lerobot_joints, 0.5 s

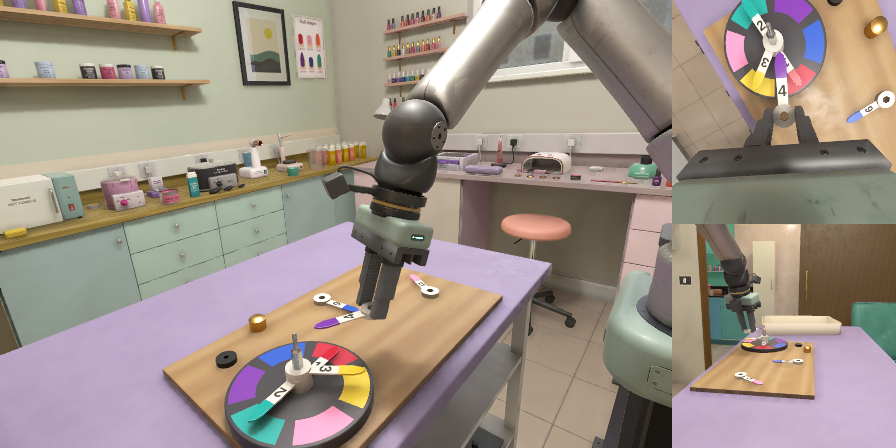R joints -66 -38 -104 126 -55 38 19, 334 -338 105, 27 -12 -95, -40 -92 0, 28. Torso joints 513. Camera 673 -68 351, -69 -66 -30, -68 73 -6
{"j1.pos": -65.7, "j2.pos": -38.1, "j3.pos": -103.8, "j4.pos": 126.2, "j5.pos": -54.6, "j6.pos": 37.6, "j7.pos": 19.4, "grip.pos": 26, "t1.pos": 513.4}

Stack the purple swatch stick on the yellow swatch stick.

{"j1.pos": -90.7, "j2.pos": -35.6, "j3.pos": -118.7, "j4.pos": 110.6, "j5.pos": -54.2, "j6.pos": 44.5, "j7.pos": 51.7, "grip.pos": 18, "t1.pos": 513.7}
